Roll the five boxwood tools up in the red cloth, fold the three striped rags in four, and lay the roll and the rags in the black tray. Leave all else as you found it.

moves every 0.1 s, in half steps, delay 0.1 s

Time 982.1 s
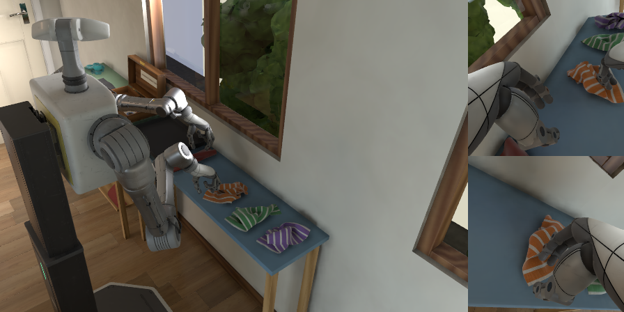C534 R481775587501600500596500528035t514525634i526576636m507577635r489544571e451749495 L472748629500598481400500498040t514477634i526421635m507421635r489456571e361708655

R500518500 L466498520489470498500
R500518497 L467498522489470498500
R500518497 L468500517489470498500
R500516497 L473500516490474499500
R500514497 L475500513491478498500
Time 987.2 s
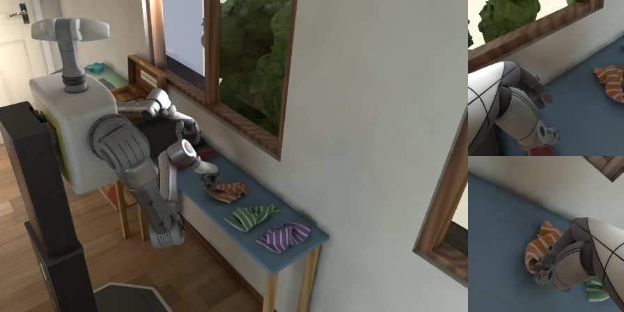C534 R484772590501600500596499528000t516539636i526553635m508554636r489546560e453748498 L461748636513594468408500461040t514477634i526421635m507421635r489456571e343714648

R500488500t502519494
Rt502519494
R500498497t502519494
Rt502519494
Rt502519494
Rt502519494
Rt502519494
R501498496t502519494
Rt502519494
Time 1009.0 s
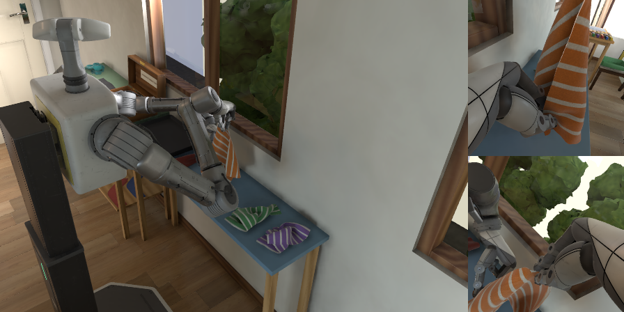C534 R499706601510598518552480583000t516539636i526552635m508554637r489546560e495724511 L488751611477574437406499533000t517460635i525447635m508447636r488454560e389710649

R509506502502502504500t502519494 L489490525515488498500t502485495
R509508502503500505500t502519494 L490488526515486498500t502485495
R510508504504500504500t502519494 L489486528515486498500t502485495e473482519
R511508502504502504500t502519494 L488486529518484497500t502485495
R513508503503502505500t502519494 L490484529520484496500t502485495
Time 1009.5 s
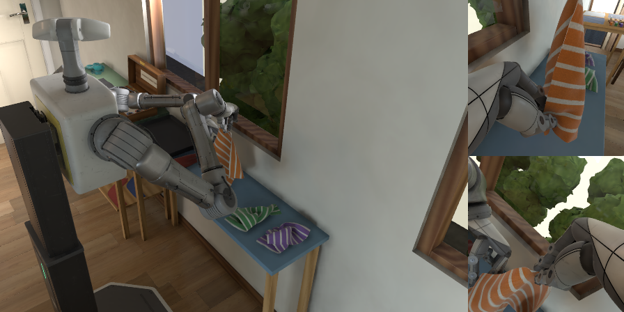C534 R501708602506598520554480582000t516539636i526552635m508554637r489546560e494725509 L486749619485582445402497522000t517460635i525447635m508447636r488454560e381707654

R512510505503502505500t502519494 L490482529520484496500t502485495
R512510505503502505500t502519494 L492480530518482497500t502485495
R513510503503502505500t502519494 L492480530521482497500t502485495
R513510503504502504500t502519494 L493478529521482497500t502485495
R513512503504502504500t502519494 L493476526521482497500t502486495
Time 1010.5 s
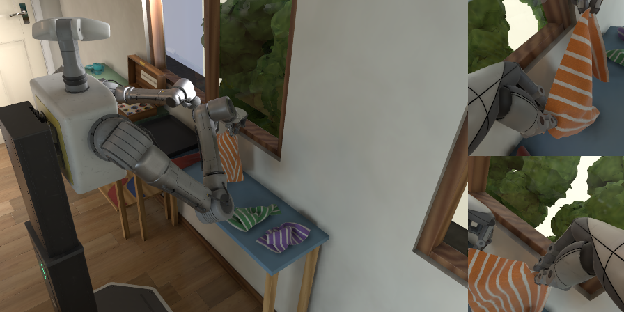C534 R508714606497597526559481579000t516539636i526552635m508554637r489546560e492728506 L483738636503597477401501488000t517460635i525447635m508447636r488454560e369702658

R513510503503502505500t502519494 L500472518521482497500t502486495
R513510503503502505500t502519494 L501470517521482497500t502486495
R513510503503502505500t502519494 L502470515518484497500t502486495
R511510502503502505500t502519494 L504470514518484497500t502486495
R510508504504502504500t502519494 L504472511518484497500t502486495
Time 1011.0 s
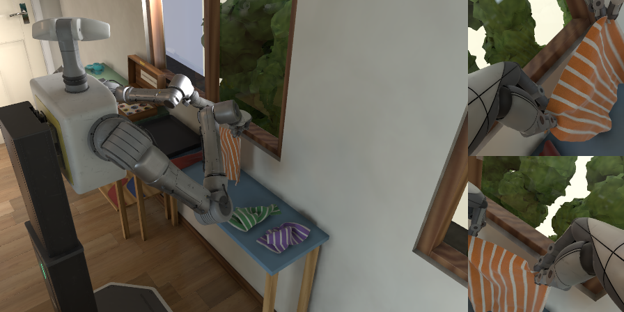C534 R512718608492596528561482577000t516539636i526552635m508554637r489546560e491729506 L484731643508600496404507472000t517460635i525447635m508447636r488454560e370702658

R510508504504500504500t502519494 L505474510518486497500t502486495
R509508502504500504500t502519494 L506474508515488498500t502485495
R509506502503502503500t502519494 L506476505514488499500t502485496
R507504501502502504500t502519494 L504478504514488499500t502485496
R507504501t502519494 L504480504513490498500t502485495
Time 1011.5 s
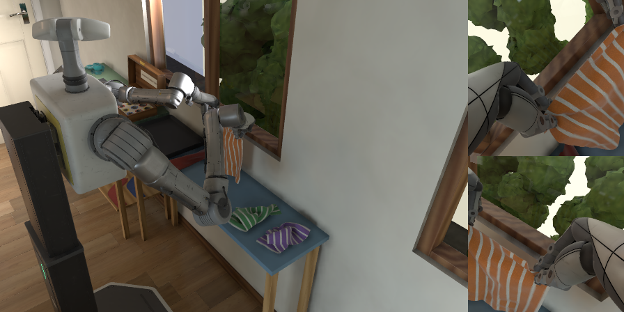C534 R514720610489594531562482576000t516539636i526552635m508554637r489546560e490730505 L485725646509599512408513462000t517460635i525447635m508447636r488454560e375702658

R506504500501500501500t502519494 L503482503510492498500t502486495
R503502500501500501500t502519494 L503486500508494499500t502486495
R501500499t502519494 L501492499t502486495
Rt502519494 Lt502486495
Rt502519494 Lt502486495
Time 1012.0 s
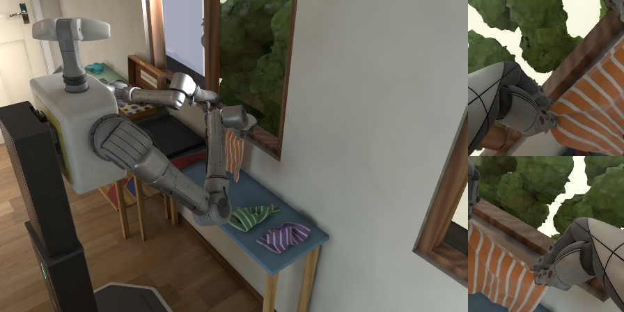C534 R516721611487594532563483576000t516539636i526552635m508554637r489546560e490730505 L486721648509597520411517457000t517460635i525447635m508447636r488454560e379702657

Rt502519494 Lt502485495
Rt502519494 Lt502485496
Rt502519494 Lt502485496
Rt502519494 Lt502485495
Rt502519494 Lt502486495
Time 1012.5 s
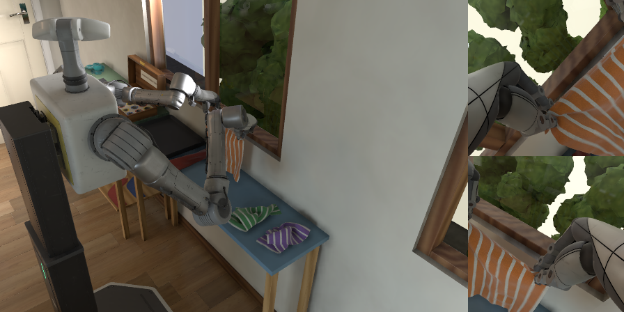C534 R516721611487594532563483576000t516539636i526552635m508554637r489546560e490730505 L486721648509597520411517457000t517459635i525447635m508447636r488454560e379702657

Rt502519494 Lt502486495
Rt502519494 Lt502486495
Rt502519494 Lt502486495
Rt502519494 Lt502486495
Rt502519494 Lt502486495
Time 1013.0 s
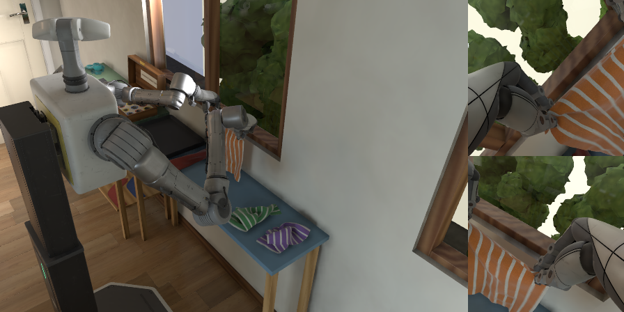C534 R516721611487594532563483576000t516539636i526552635m508554637r489546560e490730505 L486721648509597520411517457000t517460635i525447635m508447636r488454560e379702657

Rt502519494 Lt502485496
Rt502519494 Lt502485496
Rt502519494 Lt502485496
Rt502519494 Lt502486495
Rt502519494 Lt502486495
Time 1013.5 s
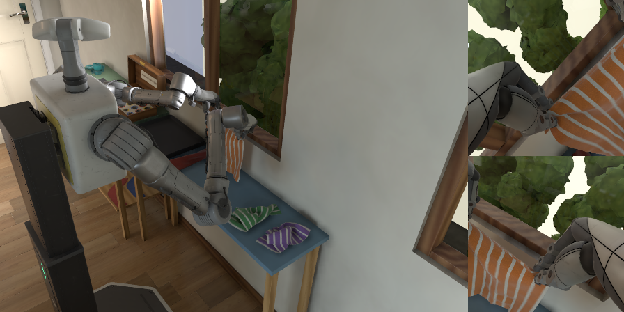C534 R516721611487594532563483576000t516539636i526552635m508554637r489546560e490730505 L486721648509597520411517457000t517459635i525447635m508447636r488454560e379702657

Rt502519494 Lt502486495
R504502501t502519494 L503502503t502486495
R509506505t502519494 L510506506t502486495
R516512509t502519494 L516512512t502486495
R521516513t502519494 L518516513t502486495
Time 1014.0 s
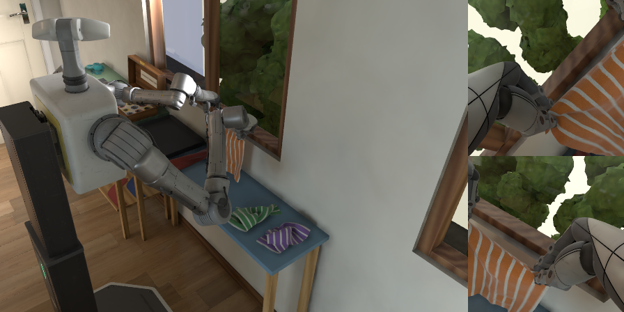C534 R517722611487594532563483576000t516539636i526552635m508554637r489546560e490730505 L487722649509597520411517457000t517460635i525447635m508447636r488454560e379702657

R519520512t502519494 L516518512t502485495
R513520506t502519494 L512520508t502485496
R500520497t502519494 L500520500t502485496
R490518491t502519494 L490520491t502485495
R482520484t502519494 L481520483t502486495e486510498
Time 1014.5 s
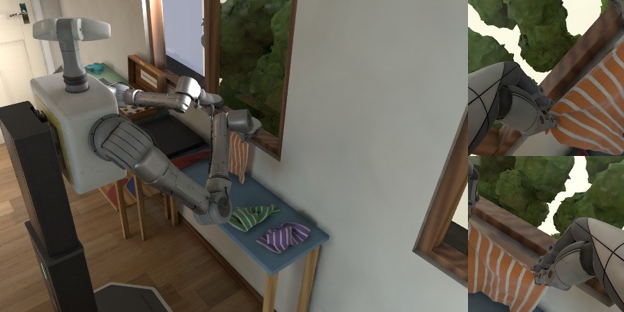C534 R520728614487594532563483576000t516539636i526553635m508554637r489546560e490730505 L491727652509597520411517457000t517459635i525447635m508447636r488454560e380704656

R476522479t502519494 L475522480t502486495
R472522478t502519494 L472522478t502486495
R470524476t502519494 L472524478t502486495
R472526478t502519494 L472526478t502486495
R473528476t502519494 L472528478t502486495
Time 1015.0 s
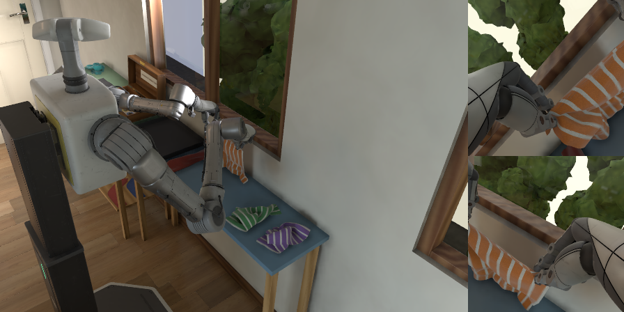C534 R514733609487594532563483576000t516539636i526552635m508554637r489546560e485735500 L485734647509597520411518457000t517460635i525447635m508447636r488454560e375707655

R472528478t502519494 L473528476t502485495
R470530476t502519494 L470528476t502485496
R470530476t502519494 L470530476t502485496
R470532476t502519494 L469532475t502485495
R470532476t502519494 L470532476t502486495
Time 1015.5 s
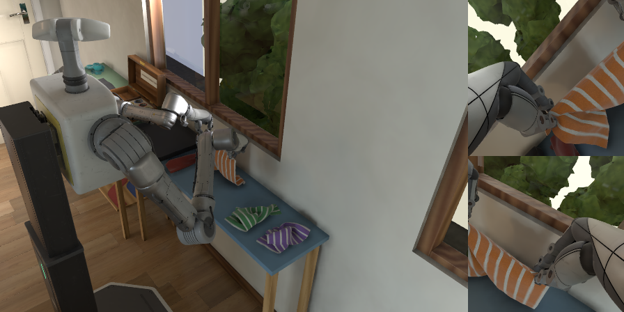C534 R507742604487594532563483576000t516539636i526553635m508554637r489546560e477740493 L477741642510597520411518457000t517459635i525447635m508447636r488454560e368713651

R472530475t502519494 L470530476t502486495e477514490
R472530475t502519494 L472530475t502486495e477512490
R470532476t502519494 L470532476t502486495
R470532476t502519494 L472532478t502486495
R470532476t502519494 L470532476t502486495
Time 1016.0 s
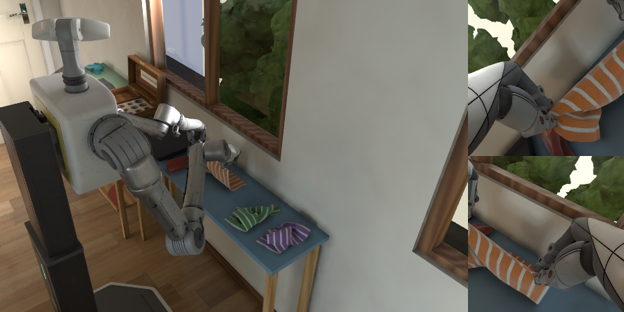C534 R500750598487594532563483576000t516539636i526553635m508554637r489546560e469745485 L470750636510597520411518457000t517460635i525447635m508447636r488454560e361718648

R470532476t502519494 L470532476t502485495
R470534476t502519494 L470532476t502485496
R472532478t502519494 L472530478t502485496
R472530478t502519494 L472530478t502485495
R470528476t502519494 L470530476t502486495
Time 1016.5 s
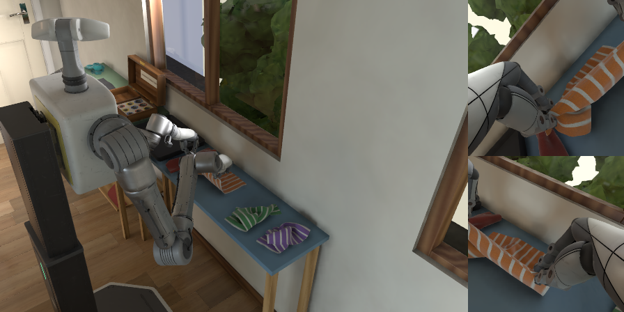C534 R492759592487594532563483576000t516539636i526553635m508554637r489546560e460748477 L462759630509597520411518457000t517459635i525447635m508447636r488454560e354722643

R470528473t502519494e474504469 L469528475t502486495e475510486
R470528476t502519494 L469526475t502486495e477508487
R470528476t502519494 L470528476t502486495e476510484
R470526476t502519494 L472526478t502486495e475512483
R472524475t502519494 L470524476t502485495e475510483
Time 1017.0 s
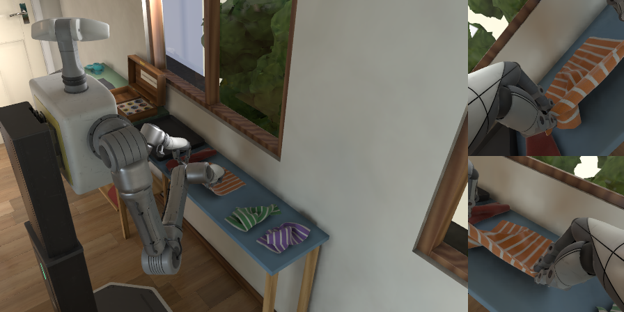C534 R485767586487594532563483576000t516539636i526552635m508554637r489546560e452749470 L455767624509597520411518457000t517460635i525447635m508447636r488454560e346726639

R472520478t502519494 L470520476t502485495e476508484
R473516479t502519494 L473516479t502485495e478506486
R476512479t502519494 L475512480t502485495e479504487
R476510479t502519494 L476510479t502485495e481504488
R475510477t502519494 L475508477t502485495e481504488
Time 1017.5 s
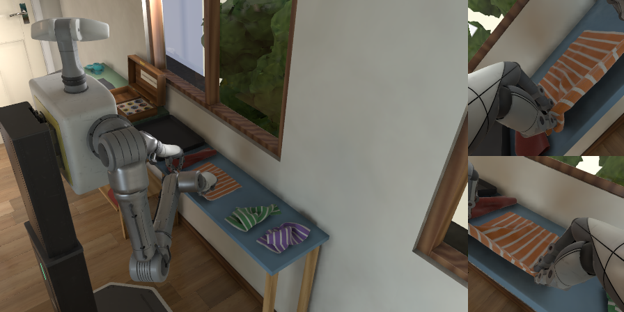C534 R478772581487594532563483576000t516539636i526553635m508554637r489546560e445750463 L448772619509597520411518457000t517460635i525447635m508447636r488454560e340728634

R473508479t502519494 L473508479t502485495
R475506480t502519494 L476506482t502485495
R476504482t502519494 L476506482t502485495
R481506483t502519494 L481504483t502485495
R484504485t502519494 L482504484t502485495
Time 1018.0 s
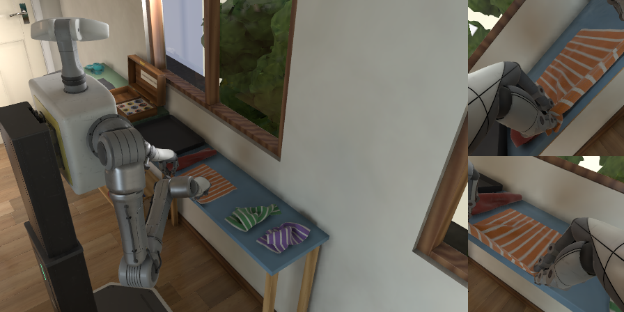C534 R471774576487594532563483576000t516539636i526552635m508554637r489546560e438749458 L442774614510597520411518457000t517460635i525447635m508447636r488454560e335729631

R487504488t502519494 L488502489t502485495
R491502492t502519494 L491502492t502485495
Rt502519494 L496500496t502485495
Rt502519494 Lt502485495
Rt502519494 Lt502485495
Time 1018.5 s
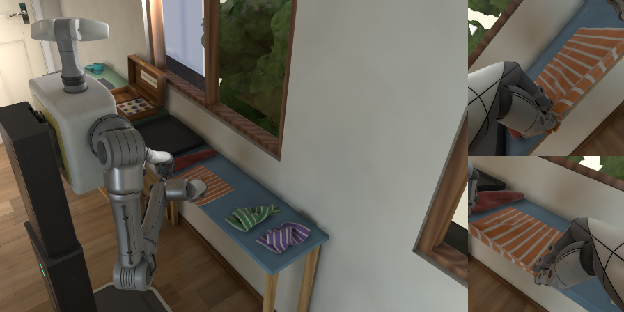C534 R469775573487594532563483576000t516539636i526552635m508554637r489546560e435749455 L439775611509597520411517457000t517460635i525447635m508447636r488454560e332729629

Rt502519494 Lt502485495
R500496497t502519494 Lt502485495
R503490500499502501500t502519494 L503492503499500501500t502485495
R507482507495504503500t502519494 L509484505498500506500t502485495
R515474513490504505500t502519494 L516474512496500510500t502485495
R521466516486504506500t502519494 L521468516494502513500t502485495e543486536
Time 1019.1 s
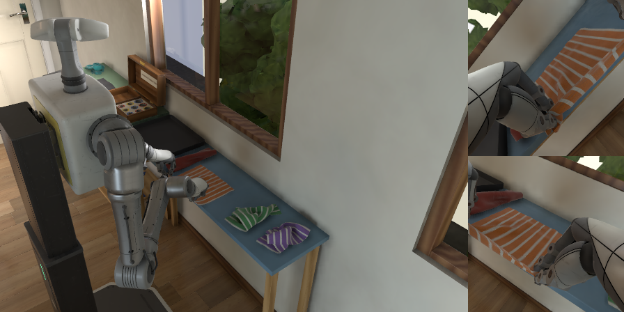C534 R470773574486594530565486575000t516539636i526552635m508554637r489546560e436749457 L440773612507598519411514457000t517460635i525447635m508447636r488454560e334729630

R525466517485506508500t502519494 L525466517492502515500t502485495e549482538
R525468520486506509500t502519494 L525468520492502515500t502485495e550482534
R525472520488506508500t502519494e561498552 L527474518495502514500t502485495e549484530
R527478521488506508500t502519494e576492544 L525480520495502514500t502485495
R532482521486506509500t502519494e569490548 L528484520494502513500t502486495
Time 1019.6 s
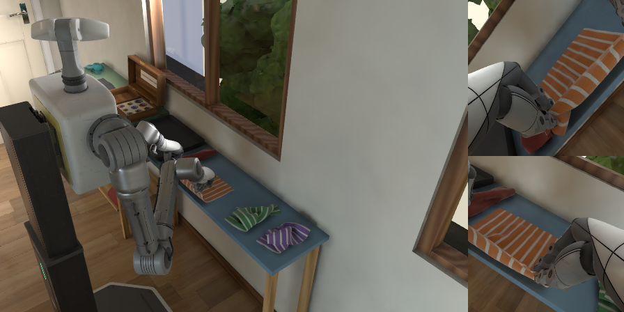C534 R476765579481596519569499572000t516539636i526553635m508554637r489546560e446751471 L446766617495599513409501458000t517460635i525447635m508447636r488454560e345725639

R535484523488504511500t502519494e556490555 L531486522492502515500t502486495
R534488525488504511500t502519494e561486552 L530488524494502516500t502486495
R534490525488504511500t502519494e571478544 L530492524494502516500t502485496
R534496525486504509500t502519494e561478543 L531498522494500513500t502485496
R535502523486502509500t502519494e545480545 L531502522494500513500t502486496
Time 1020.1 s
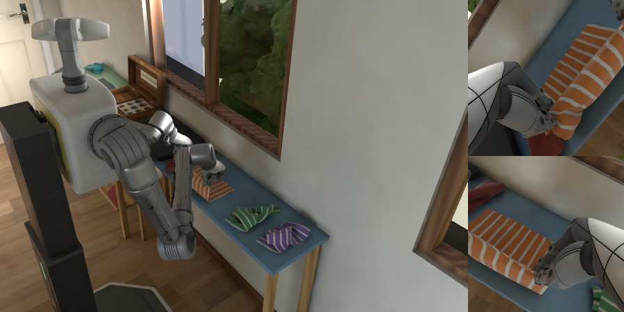C534 R484763586472596509571514569000t516539636i526553635m508554637r489546560e463747483 L453764624481598507409485460000t517460635i525447635m508447636r488454560e358721645

R534508525488502508500t502519494e537482546 L530506524495502514500t502486495
R534512525488502508500t502519494e546478538 L530510524494502513500t501486495
R533516524488502508500t502519494e554472529 L527514521495502512500t501486495
R531516519491504508500t502519494e546474527 L525514520496502510500t501486495
R528518517492504506500t502519494 L524516518496500510500t501486495
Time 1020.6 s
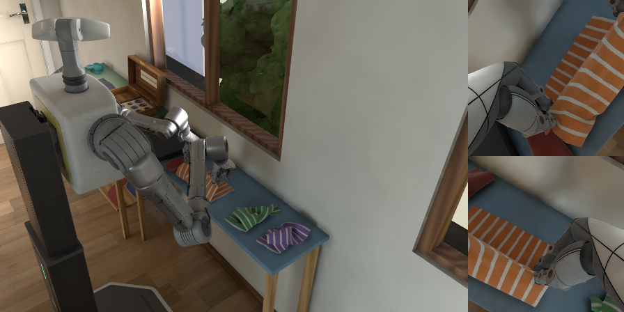C534 R493766593465594498571528565000t516539636i526553635m508554637r489546560e475741494 L461767630469595502412472463000t517459635i525447635m508447636r488454560e368717648

R525520517492504506500t502519494 L521518516496500510500t502486495
R524522516493502505500t502519494 L519518514498500509500t502486495
R522522514493502505500t502519494 L516518515496500507500t502486495
R516518509495502503500t502519494 L512516511498500506500t502486495
R512512505499502501500t502519494 L507512507t502486495
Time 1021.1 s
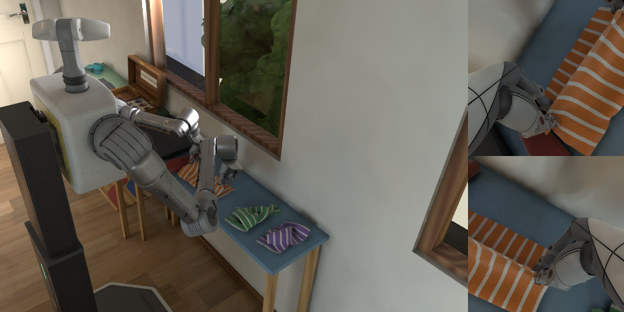C534 R499772597459591492570537561000t516539636i526553635m508554637r489546560e480737501 L466772634461592498414463464000t517460635i525447635m508447636r488454560e377716648

R506506500500502500500t502519494 Lt502486495
Rt502519494 L499500499500500500500t502486496
R498500496t502519494 L499498499t502486496
Rt502519494 Lt502486496
Rt502519494 Lt502486495
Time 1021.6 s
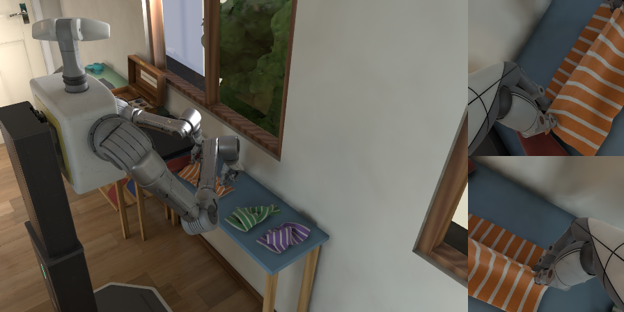C534 R500773598458591492571538559000t516539636i526553635m508554637r489546560e481737503 L467773635460592498415462464000t517459635i525447635m508447636r488454560e378716647

Rt502519494 Lt502486495
Rt502519494 Lt502486495
Rt502519494 Lt502486495
R503504500t502519494 L503502503t502486495
R509510502t502519494 L510508509t502486495
R512514505t502519494e512492505 L516514515t502486495
R513516506t502519494e519488503 L518518516t502486496
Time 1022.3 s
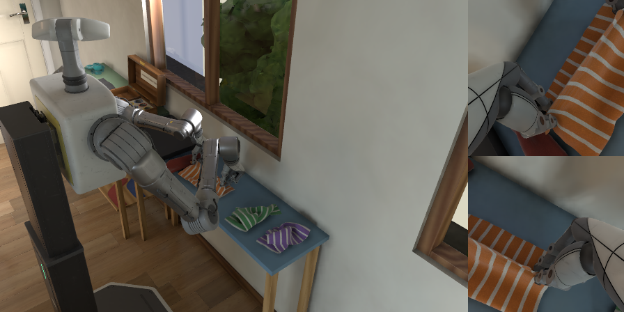C534 R501774599458591492571538560000t516539636i526553635m508554637r489546560e481737503 L468774636460592498415462464000t517460635i525447635m508447636r488454560e379716647

R512516505t502519494e521486503 L513516512t502486496
R509514502t502519494e518488500 L509514508t502486496
R506510502t502519494e511492502 L506510505t502486495
R506506500t502519494 L504506504t502486495
R501504499t502519494 L501502501t502486495
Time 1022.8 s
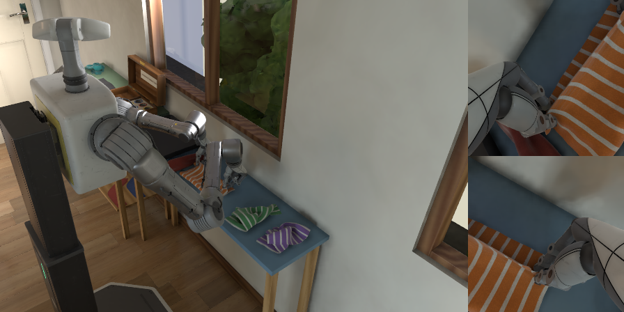C534 R503778601458591492571538559000t516539636i526553635m508554637r489546560e485734503 L472778639460592498415462464000t517459635i525447635m508447636r488454560e382716646

Rt502519494 Lt502486495
R500500497t502519494 Lt502486495
Rt502519494 Lt502486495
Rt502519494 Lt502486495
Rt502519494 L500500503t502486496
R503500500t502519494 L503500503t502486496
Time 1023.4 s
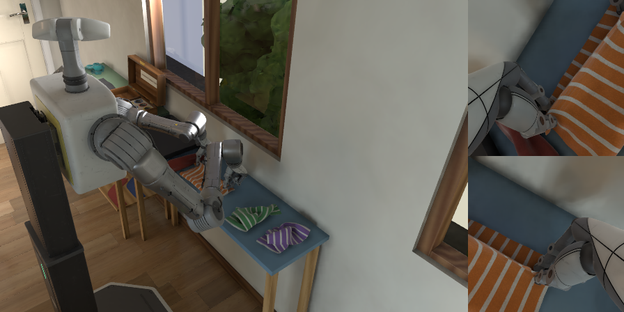C534 R503779601459591492571538560000t516539636i526553635m508554637r489546560e485734504 L472779639460592498415462464000t517460635i525447635m507447636r488454560e383716646

R506500500t502519494 L503498503t502486496
R506500500t502519494 L503498503t502486495
Rt502519494 Lt502486495
Rt502519494 Lt502486495
Rt502519494 Lt502486495
Rt502519494 Lt502486495
Rt502519494 Lt501486496
R500498497500500497500t501513496i499498499m499497497r500499502 L499498499501500496500t501491497i500502499m499501498r501501502
